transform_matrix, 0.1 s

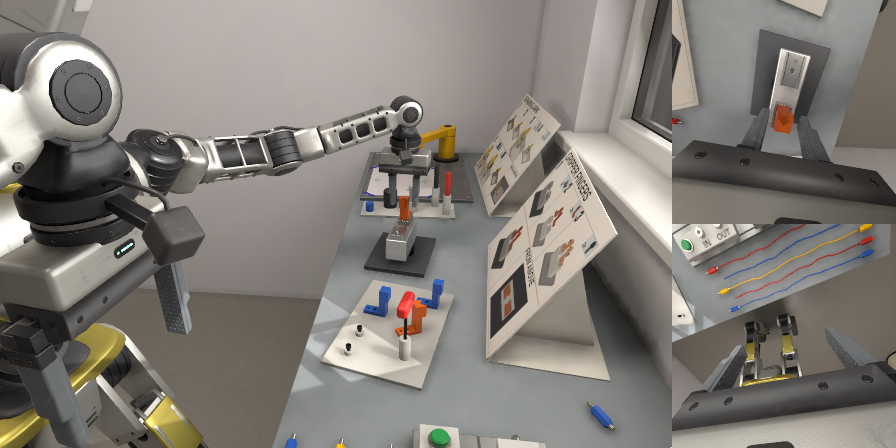R 320 -159 328, 0 0 -100, 0 -100 0, 110. L 393 644 141, 0 0 -100, -100 4 0, 40. Base. Camera 564 -375 577, -29 85 -43, 95 30 -4
right matrix: 1.000 -0.001 0.000 0.320 -0.001 -1.000 0.000 -0.159 0.000 0.000 -1.000 0.328; gripper: 0.110
left matrix: -0.035 -0.999 0.000 0.393 -0.999 0.035 0.002 0.644 -0.002 0.000 -1.000 0.141; gripper: 0.040
base: 0.000 0.000 0.000

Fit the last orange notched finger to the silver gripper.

left matrix: 0.008 -1.000 0.000 0.394 -1.000 -0.008 0.002 0.642 -0.002 0.000 -1.000 0.154
